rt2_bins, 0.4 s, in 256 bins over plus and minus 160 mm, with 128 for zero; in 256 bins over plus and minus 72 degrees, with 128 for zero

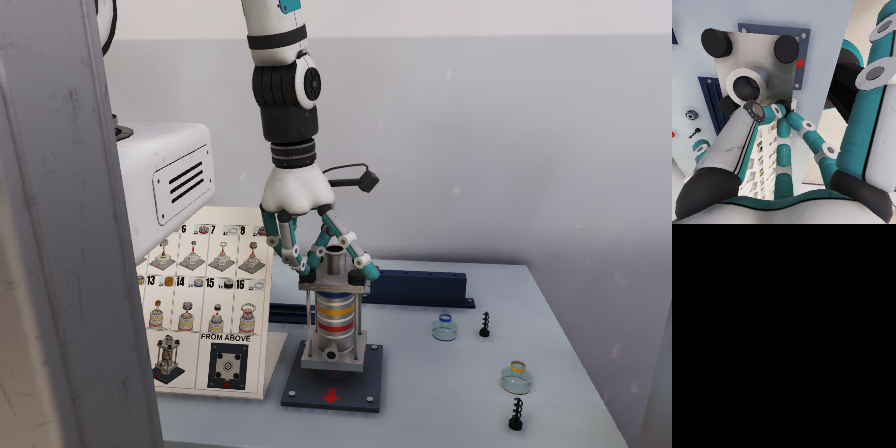R 338 -165 221, 5 -6 -100, -63 77 -7, 3, tips 0 -10 146, 113 -37 129, 8 7 146, -5 6 145, -109 -35 133. Base. Camera -326 -287 520, 94 11 -34, 11 -99 -1

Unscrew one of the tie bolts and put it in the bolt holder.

0 130 127 138 129 127 117 234 128 128 129 128 128 128 128 129 129 127 127 129 128 128 128 128 128 128
